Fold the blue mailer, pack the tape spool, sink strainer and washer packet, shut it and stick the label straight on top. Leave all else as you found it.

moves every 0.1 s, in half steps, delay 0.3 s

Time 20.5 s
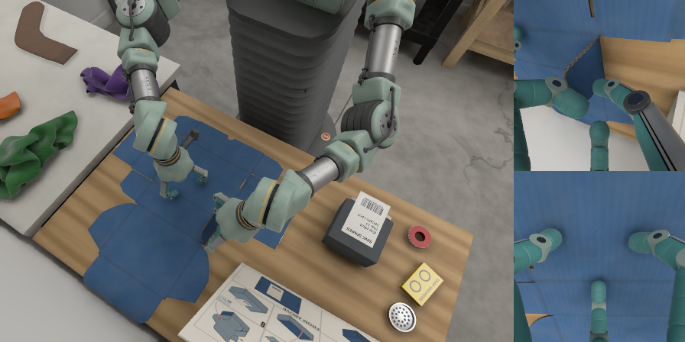C565 R447678330500600501549501413070t500451645i536520644m466519645e435609397 L480666294452587505587549492010t500501647i517490608m483491608e561626336

L582518585
L555514567
L527508537
L505502511
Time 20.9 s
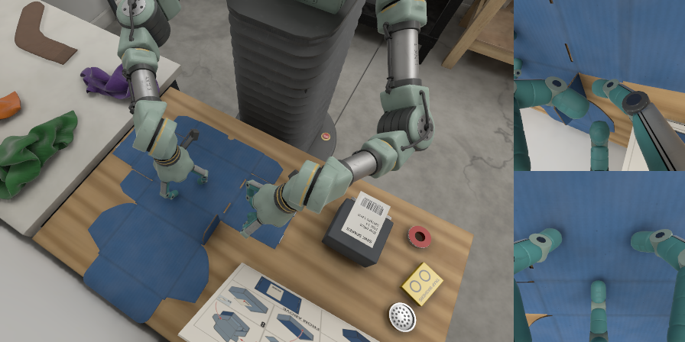C565 R447678330500600501549501413072t500451645i538521644m466518645e435609397 L497669306452587504587549492010t500500647i517490608m483491608e583633340

hold
hold
hold
L526506531
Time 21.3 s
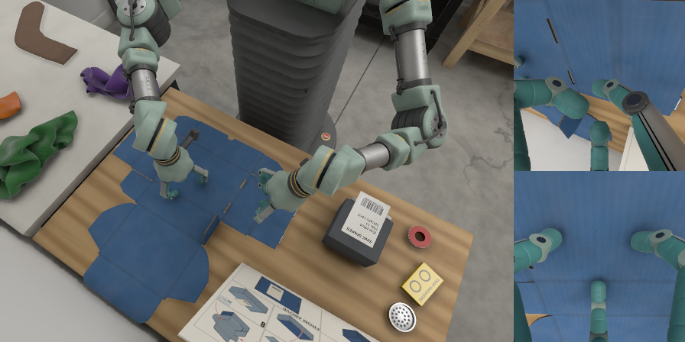C565 R447678330500600501549501413072t500451645i538521644m466518645e435609397 L501670311452587505587549492010t500500647i517490608m483491608e588635342

L552514561
L574522585
L570524586
L554530571
